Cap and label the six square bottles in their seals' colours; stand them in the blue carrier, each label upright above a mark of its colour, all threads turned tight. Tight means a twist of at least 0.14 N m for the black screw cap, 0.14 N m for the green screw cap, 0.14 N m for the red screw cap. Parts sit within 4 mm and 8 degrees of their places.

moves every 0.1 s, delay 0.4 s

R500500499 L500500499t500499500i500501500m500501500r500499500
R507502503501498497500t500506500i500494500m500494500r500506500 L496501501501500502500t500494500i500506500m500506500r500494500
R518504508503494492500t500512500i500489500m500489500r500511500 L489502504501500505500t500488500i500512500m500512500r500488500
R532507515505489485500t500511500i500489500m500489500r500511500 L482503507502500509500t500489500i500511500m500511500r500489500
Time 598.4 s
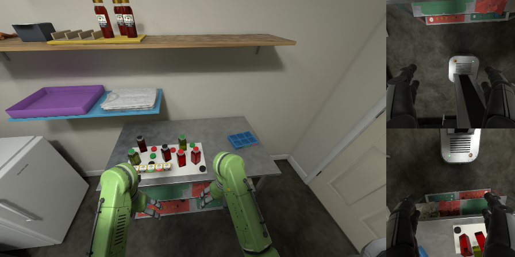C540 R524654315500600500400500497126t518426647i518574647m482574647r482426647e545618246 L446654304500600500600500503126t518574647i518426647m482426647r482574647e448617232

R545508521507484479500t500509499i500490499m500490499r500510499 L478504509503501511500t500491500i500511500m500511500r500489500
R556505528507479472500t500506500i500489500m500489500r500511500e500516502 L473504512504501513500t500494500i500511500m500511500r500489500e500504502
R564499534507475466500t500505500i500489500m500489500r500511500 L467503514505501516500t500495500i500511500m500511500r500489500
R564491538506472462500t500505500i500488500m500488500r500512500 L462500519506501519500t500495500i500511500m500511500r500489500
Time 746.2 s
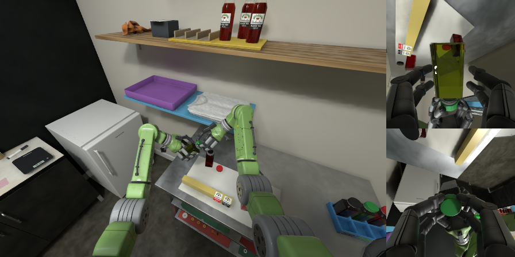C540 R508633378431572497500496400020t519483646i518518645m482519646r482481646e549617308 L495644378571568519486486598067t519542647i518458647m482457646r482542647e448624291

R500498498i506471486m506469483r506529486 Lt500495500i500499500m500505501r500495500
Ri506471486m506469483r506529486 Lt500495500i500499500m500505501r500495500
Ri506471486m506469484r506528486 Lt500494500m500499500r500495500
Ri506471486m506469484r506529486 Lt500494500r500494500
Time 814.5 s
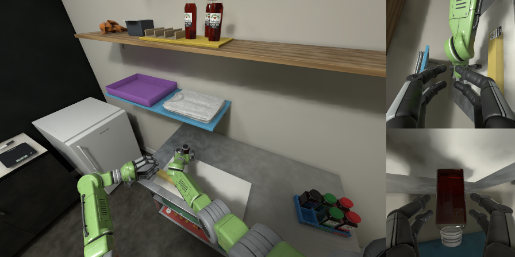C540 R485684405515550585401500517076t518454646i518546646m482546646r482454647e516629290 L451645354585521549495594466015t519515647i518485646m482485646r482515646e438633257

hold
Rt500505500i500495500r500505500
R501499499t500505500i500495500m500495500r500505500
Rt500505500i500495500m500495500r500505500
Rt500505500i500495500m500495500r500505500
Rt500504500i500495500m500495500r500505500
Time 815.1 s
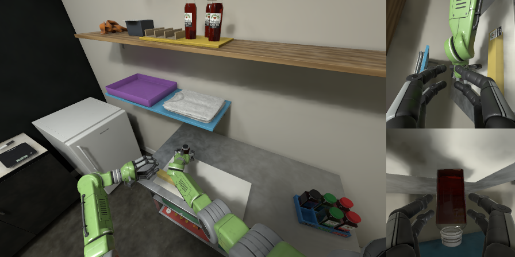C540 R485684405515550585401500517067t518459646i518542646m482541646r482458647e516629290 L451645354585521549495594466015t519515647i518485646m482485646r482515646e438633257

Rt500505500i500495500m500495500r500505500
Rt500504500i500495500m500496500r500505500
Rt500504500i500495500m500495500r500505500
Rt501500500i500499500m500500501r500501500
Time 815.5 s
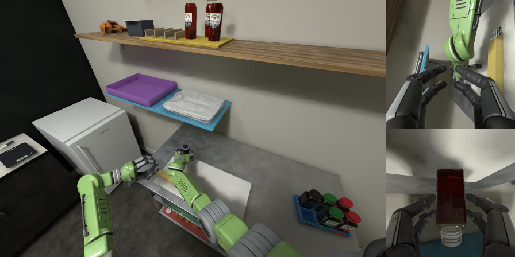C540 R485684406515550585401500517056t518465646i518536646m482536646r482464647e516629290 L451645354585521549495594466015t519515647i518485646m482485646r482515646e438633257

Rt500506499i500490498m500491499r500510498
Rt500513497i500480495m500481495r500519495
Rt500519495i500473492m500474492r500526492
hold
Rt500517495i500475493
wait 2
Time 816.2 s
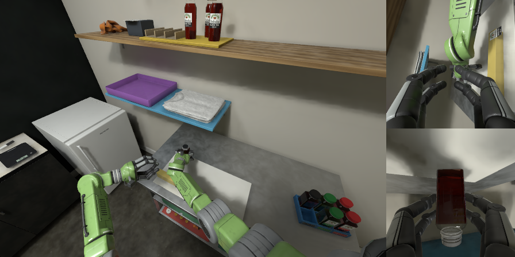C540 R485684406515550585401500517047t518469646i518532646m482531646r482469646e516629290 L451645354585521549495594466015t519515647i518485646m482485646r482515646e438633257

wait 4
R502490497
R505482494
R513481484
R524487471
R530493464
R531493463
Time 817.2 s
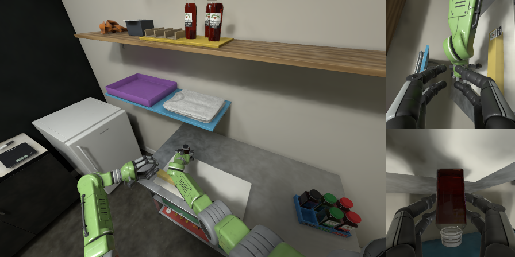C540 R486682405515551585401500517046t518470646i518532646m482531646r482469646e517630289 L451645354585521549495594466015t519515647i518485646m482485646r482515646e438633256

R531495463
R531495464
R531496464
R531496464
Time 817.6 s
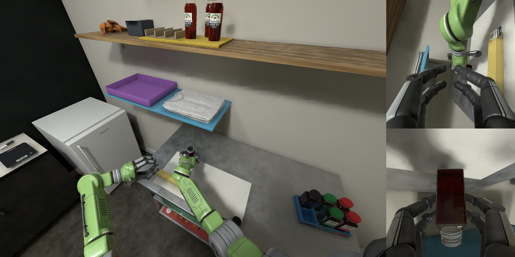C540 R496678391514551585401500517046t518470646i518532646m482531646r482469646e528641272 L451645354585521549495594467015t519515647i518485646m482485646r482515646e438633257

R531496464
R531495464
R531495463501500500500
R530496463
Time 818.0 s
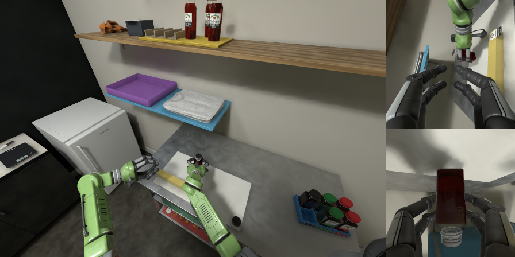C540 R507677378514551585401500517046t518470646i518532646m482531646r482469646e536645260 L451645354585521549495594466015t519515647i518485646m482485646r482515646e438633257

R530500464
R528506467
R519514478
R509519489
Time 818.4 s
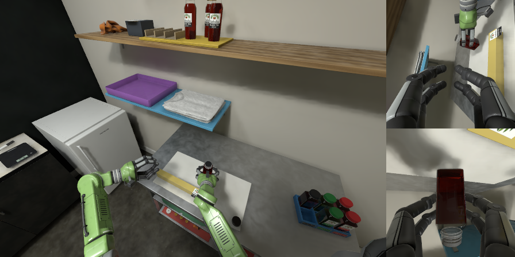C540 R520675363514551585401500516046t518470646i518532646m482531646r482469646e546647244 L451645354585521549495594467015t519515647i518485646m482485646r482515646e437633257

R503516496
R501511498
R500507499
R500505499
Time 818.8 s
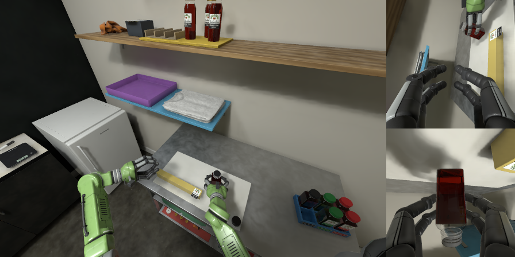C540 R529679352514550585401500516046t518470646i518532646m482531646r482469646e553646229 L451645354585521549495594467015t519515647i518485646m482485646r482515646e437633258

R500503498
hold
hold
hold
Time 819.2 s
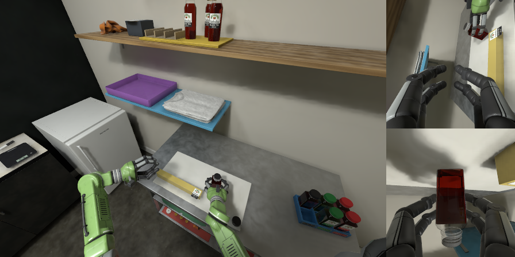C540 R530684352514550585401500516046t518470646i518532646m482531646r482469646e553646228 L451645354585522549495594466015t519515647i518485646m482485646r482515646e437633257

Rt500509498i500487497m500487497r500513497
Rt501500500i500499500m500499500r500501500
Rt500499500i500501500m500501500r500499500
Rt500499500i500501500m500501500r500499500
Rt500498500i500502500m500502500r500498500
Rt500498500i500502500m500502500r500498500
Rt500492500i500508500m500508500r500492500
Rt500492500r500492500
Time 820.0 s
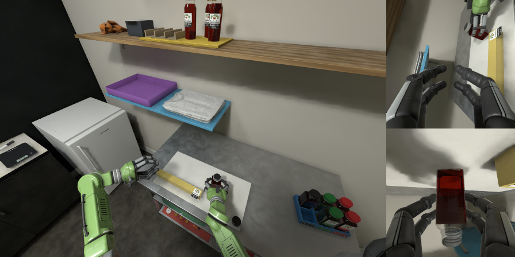C540 R529684352514550585401500516051t519467646i518534647m482534646r482467646e553646229 L451645354585522549495594466015t519515647i518485646m482485646r482515646e437633257

hold
hold
hold
hold
R500497497
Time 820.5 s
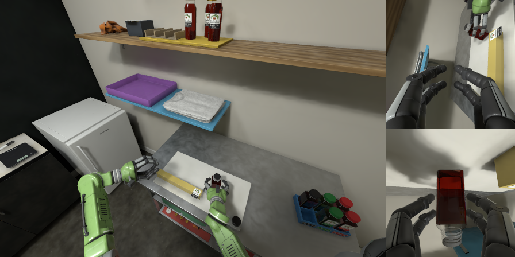C540 R529685352514550585401500516064t519461646i518540647m482540646r482461647e553646228 L451645354585522549495594466015t519515647i518485646m482485646r482515646e437633257

R499493491
R498489485
R497485480501500500500
R497484478
R497483478
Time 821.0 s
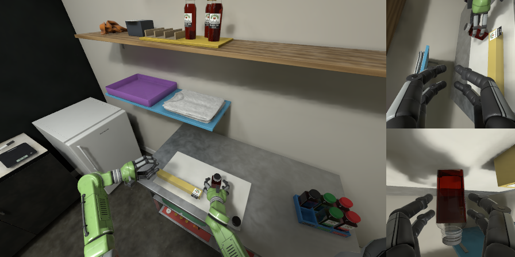C540 R529683350514550585401500517068t519458646i518542647m482542646r482459646e554646227 L451645354585522549495594466015t519515647i518485646m482485646r482515646e437633257

R497485480
R498487483
R499491488
R499495494
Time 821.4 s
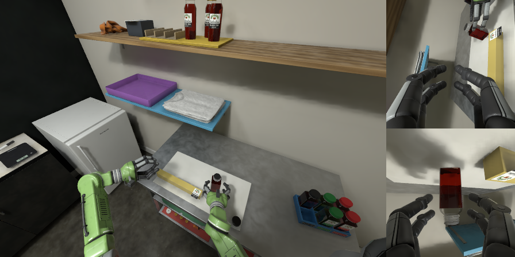C540 R528677342514550586401500516068t519458646i518542647m482542646r482458646e559644222 L451645354585521549495594467015t519515647i518485646m482485646r482515646e437633257

hold
hold
hold
hold
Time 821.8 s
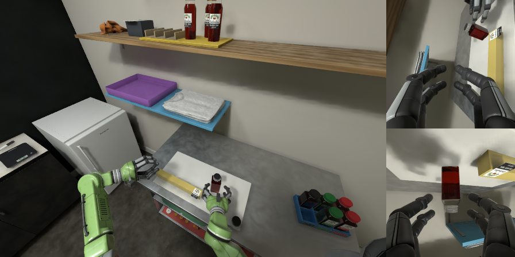C540 R527673337514550586401500516068t519458646i518542647m482542646r482458646e562642220 L451645354585522549495594466015t519515647i518485646m482485646r482515646e437633257

hold
R500500499
hold
R500500499
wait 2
B496500497
B485502487
B469504475
B455506464
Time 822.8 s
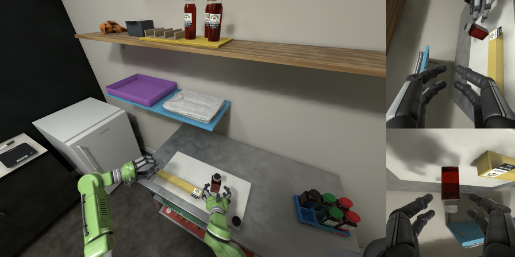C540 R527673337514550586401500517068t519458646i518542647m482542646r482458646e562642220 L451645354585522549495594466015t519515647i518485646m482485646r482515646e437633257

B447507458
B447507457
B454506463
B467504473
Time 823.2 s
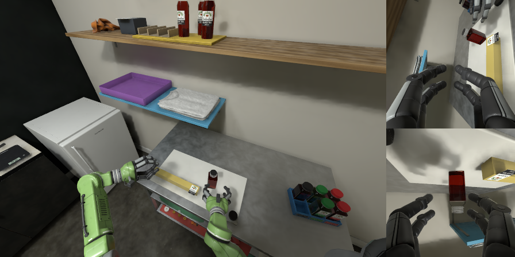C540 R527674335514550585401500517068t519458646i518542647m482542646r482458646e563642216 L451645352585522548495594466015t519515647i518485646m482485646r482515646e438633253

B484502486
hold
hold
hold
